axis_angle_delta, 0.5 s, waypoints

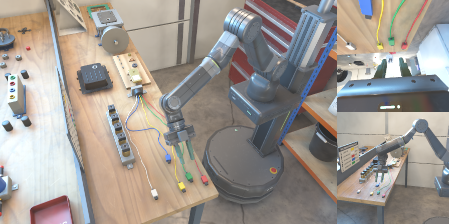R 659 227 97, 2 70 -71, -100 3 0, 32. Base. Camera 993 684 932, -33 -61 -72, -88 47 1

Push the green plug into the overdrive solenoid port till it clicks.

position: 0.0 0.2 -4.5
base: 0.0 0.0 0.0
